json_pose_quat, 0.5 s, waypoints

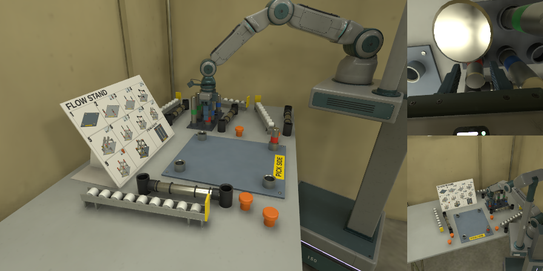R 562 398 816, 0 -1 -100, 36 -93 1, 50. Base. Camera -102 1253 1227, 57 -70 -43, -78 -63 0
{"arm": {"position": [0.562, 0.398, 0.816], "rotation": [0.003, 0.983, 0.185, 0.000], "gripper": 0.050}, "base": [0.000, 0.000, 0.000]}

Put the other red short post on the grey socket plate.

{"arm": {"position": [0.563, 0.398, 0.817], "gripper": 0.017}}
